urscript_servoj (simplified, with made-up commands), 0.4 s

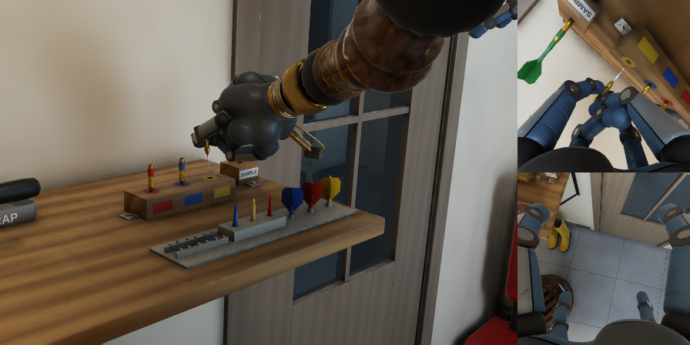R joints 39 -8 -13 117 30 -85 78, 591 -310 250, 56 31 -77, -5 -91 -41, 195, tips 0 -110 179, 109 0 179, 0 109 179, -109 0 179. L joints -2 6 -18 71 -60 -40 75, 764 179 100, 82 31 -49, -47 -13 -87, 0, tips 0 -17 151, 12 0 180, 0 24 110, -13 0 180. Torso joints 742. Base. Camera -262 566 363, 87 -41 -28, -41 -91 4
right: servoj([0.6768, -0.1409, -0.2318, 2.0462, 0.5211, -1.4807, 1.3654])
right: rq_move(0)
right: set_thumb([0.000, -0.110, 0.179])
right: set_index([0.109, 0.000, 0.179])
right: set_middle([0.000, 0.109, 0.179])
right: set_ring([-0.109, 0.000, 0.179])
left: servoj([-0.0403, 0.0973, -0.3157, 1.2367, -1.0386, -0.7037, 1.3019])
left: rq_move(255)
left: set_thumb([0.000, -0.017, 0.151])
left: set_index([0.012, 0.000, 0.180])
left: set_middle([0.000, 0.024, 0.110])
left: set_ring([-0.013, 0.000, 0.180])
set_torso([0.742])
set_base([0.000, 0.000, 0.0000])

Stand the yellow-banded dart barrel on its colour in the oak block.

left: servoj([-0.0432, 0.1039, -0.3172, 1.2126, -1.0558, -0.6980, 1.3283])
left: set_thumb([0.000, -0.020, 0.148])
left: set_index([0.009, 0.000, 0.178])
left: set_middle([0.000, 0.025, 0.111])
left: set_ring([-0.009, 0.000, 0.178])
set_base([0.000, 0.000, 0.0002])
